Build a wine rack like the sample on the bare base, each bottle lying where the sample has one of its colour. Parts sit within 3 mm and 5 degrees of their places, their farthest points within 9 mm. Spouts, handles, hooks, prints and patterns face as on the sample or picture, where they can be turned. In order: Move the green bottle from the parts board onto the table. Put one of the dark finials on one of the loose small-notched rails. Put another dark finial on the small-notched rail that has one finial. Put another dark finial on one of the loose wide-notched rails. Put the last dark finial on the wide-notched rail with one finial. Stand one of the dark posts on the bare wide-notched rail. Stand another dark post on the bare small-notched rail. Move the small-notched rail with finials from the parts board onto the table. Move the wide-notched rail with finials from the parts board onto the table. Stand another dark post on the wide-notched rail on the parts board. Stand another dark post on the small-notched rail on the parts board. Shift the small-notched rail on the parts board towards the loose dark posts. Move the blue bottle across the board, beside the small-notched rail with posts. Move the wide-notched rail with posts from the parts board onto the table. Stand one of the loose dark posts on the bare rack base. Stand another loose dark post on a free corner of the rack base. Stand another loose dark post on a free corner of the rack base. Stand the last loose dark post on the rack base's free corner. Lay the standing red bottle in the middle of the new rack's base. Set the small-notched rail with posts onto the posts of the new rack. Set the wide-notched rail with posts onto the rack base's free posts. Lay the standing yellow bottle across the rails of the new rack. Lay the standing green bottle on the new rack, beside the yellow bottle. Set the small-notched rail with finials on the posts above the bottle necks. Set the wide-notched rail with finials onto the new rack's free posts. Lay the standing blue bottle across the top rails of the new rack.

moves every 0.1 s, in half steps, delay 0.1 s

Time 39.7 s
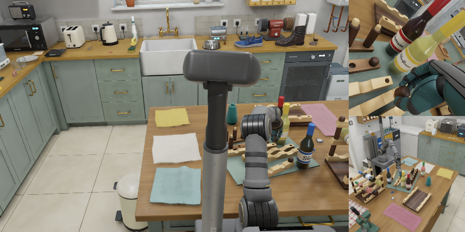C531 R618703529500600500572500569016t513526604i520554605m505555605e566630443

R623514501500538500500
R618518502500536500500
R605522503500532500500
R573532502501522498500
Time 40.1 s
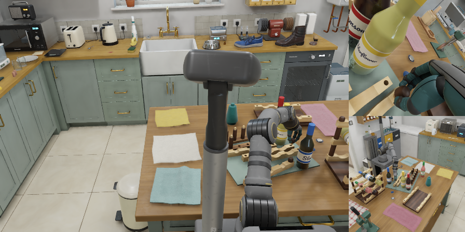C531 R642706529499600499587501549016t513526604i520554605m505555605e576642452

R539540501
R513530499501504498500
R503516500
hold
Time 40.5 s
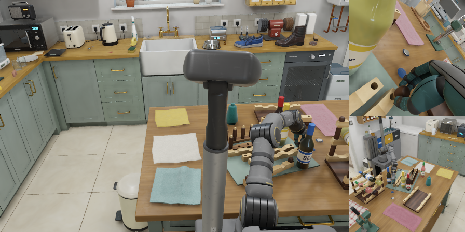C531 R646712530500600500589500545016t513526604i520554605m505555605e578646455

hold
hold
R499502502501500498500
R497506500502500497500
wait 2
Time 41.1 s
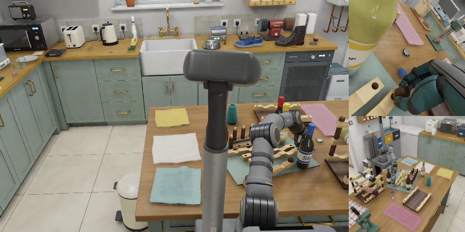C531 R646712530501600500590499545016t513526604i520554605m505555605e578646455

R500506500
R500510500
R500510500
hold
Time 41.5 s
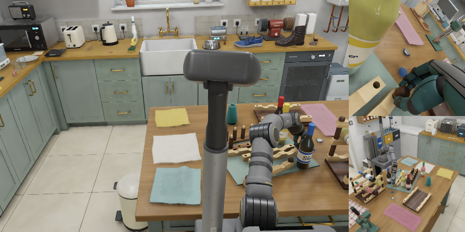C531 R646714530502600501589498545016t513526604i520554605m505555605e577646455

R500502500
hold
Rt500513496m500492497
hold
hold
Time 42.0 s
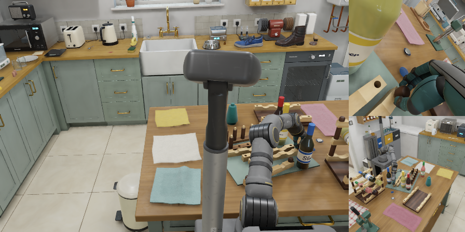C531 R646714530502600501589498545016t513526604i520554605m505555605e577647455

R500502500
hold
hold
R500510500t501521492i499489497m499489495
